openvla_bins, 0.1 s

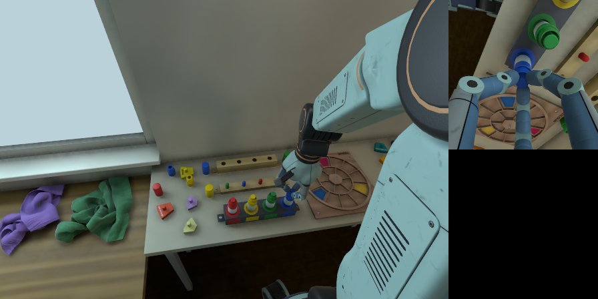R 197 116 632, 0 69 73, -15 -72 68, 10, tips 0 -14 146, 11 6 146, -11 6 146. Base. Camera 661, 0 -67 -74

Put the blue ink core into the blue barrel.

128 127 127 128 128 128 20 128 127 128 130 128 128 126 129 128 128 128 128
